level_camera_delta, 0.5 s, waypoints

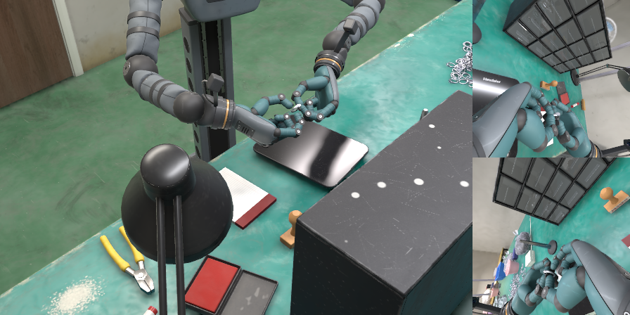R 103 644 869, 82 0 57, 51 46 -72, 4, tips 18 33 106, 18 61 108, 6 44 74, -10 41 66, -21 39 60. L 101 644 868, -83 2 -56, -50 -46 73, 0, tips 17 -41 106, 19 -51 107, 7 -45 63, -10 -43 56, -22 -42 51. Camera 1581, -2 66 75, 100 3 0

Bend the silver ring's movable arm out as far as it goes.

R502501502501506494499t500502500i500497500m500500500r500500500l500500500 L500500500t503485490i504514490m500500500r500500500l501500500
